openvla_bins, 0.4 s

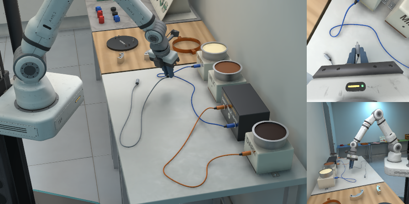R 62 -113 2029, 24 64 73, 78 31 -53, 13. Base. Camera 1074, -3 -84 -54

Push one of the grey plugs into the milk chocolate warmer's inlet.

171 144 104 131 201 174 0 128 128 128
